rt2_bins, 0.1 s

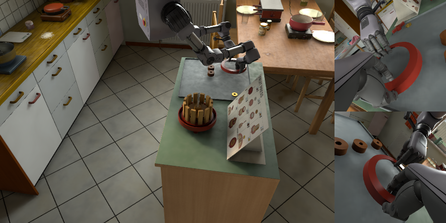R 556 -76 847, 3 7 -100, 10 99 7, 15, tips 15 31 124, 22 60 125, 5 62 125, -13 72 121, -30 58 110. L 563 83 845, 0 -10 -99, -17 98 -10, 5, tips 13 -31 124, 22 -59 126, 5 -45 63, -12 -42 56, -28 -39 51. Base. Camera -424 -1421 1929, 23 70 -67, 94 -33 -3

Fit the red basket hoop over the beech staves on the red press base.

0 128 128 132 128 128 128 255 128 128 128 128 128 128 128 128 128 128 128 128 128 128 128 128 128 132 128 128 128 255 128 128 128 128 128 128 128 128 128 128 128 128 128 128 128 128 128 128
